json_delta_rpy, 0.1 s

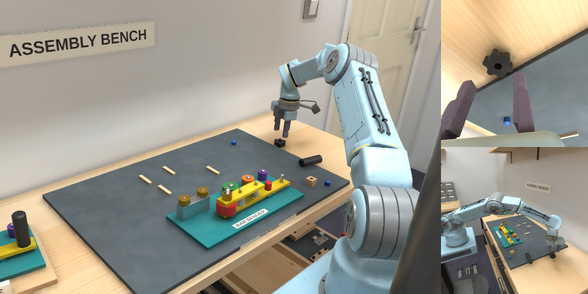R 595 -417 60, 0 0 -100, -93 38 0, 48. Base. Camera -161 614 622, 64 -63 -44, -68 -73 5

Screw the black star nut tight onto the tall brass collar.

{"arm": {"position": {"x": 0.6, "y": -1.0, "z": -8.6}}}
